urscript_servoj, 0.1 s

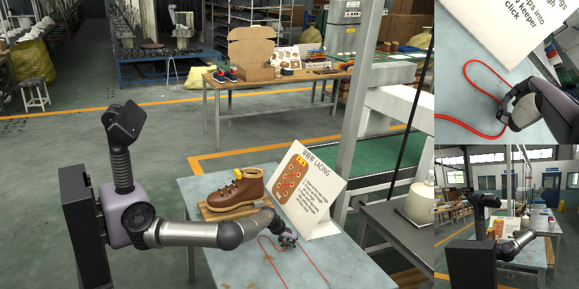R joints 103 44 57 83 -116 -52 76, 623 -232 3, 0 0 -100, 93 -37 0, 0, tips 14 32 91, 16 42 92, 5 36 57, -9 34 52. Torso joints 677. Base. Camera -75 -1008 968, 39 81 -44, 90 -44 -1
servoj([1.8026, 0.7686, 0.9903, 1.4557, -2.0262, -0.9046, 1.3275])
rq_move(255)
set_thumb([0.014, 0.032, 0.091])
set_index([0.016, 0.042, 0.092])
set_middle([0.005, 0.036, 0.057])
set_ring([-0.009, 0.034, 0.052])
set_torso([0.677])
set_base([0.000, 0.000, 0.0000])

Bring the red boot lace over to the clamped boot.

servoj([1.8638, 0.7876, 1.0108, 1.4784, -1.9750, -0.9578, 1.2742])
set_thumb([0.015, 0.037, 0.089])
set_index([0.017, 0.037, 0.088])
set_middle([0.005, 0.036, 0.055])
set_ring([-0.009, 0.034, 0.050])
